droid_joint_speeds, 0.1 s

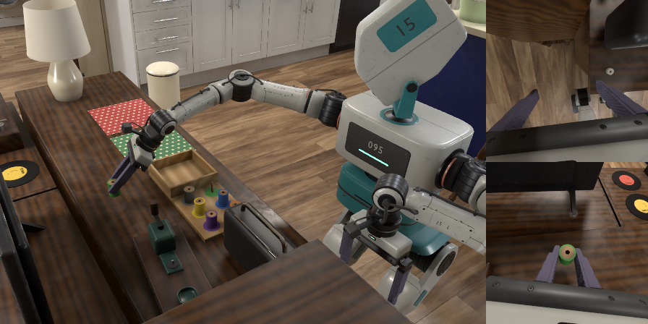R joints 105 53 -115 63 81 -47 37, 702 -515 832, 61 -21 -76, -33 -94 0, 32. L joints 102 51 -84 114 103 -101 64, 400 215 872, 0 0 -100, 0 -100 0, 128. Torso joints 199. Base. Camera 1070 584 1659, -52 -65 -55, -79 61 3

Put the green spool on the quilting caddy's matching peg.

[0.53, 0.48, -0.16, 0.95, -0.25, -0.24, 0.23, 0.79, -0.01, 0.00, 0.00, -0.01, -0.01, 0.00, 0.00, 0.00, 0.002, 0.000, 0.000, 0.00]
